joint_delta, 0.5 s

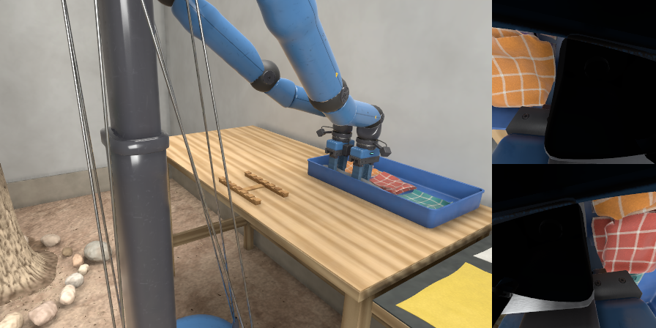R joints -15 38 39 1 -80 -74, 606 -68 31, -5 0 -100, 100 -2 -5, 36. L joints -18 42 32 0 -77 -73, 608 41 30, -4 1 -100, -100 2 4, 34. Torso joints 755. Base. Camera -354 -783 478, 54 78 -32, 83 -56 1

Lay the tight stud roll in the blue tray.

R499492512500496501503 L501500495504502498505 B500500500
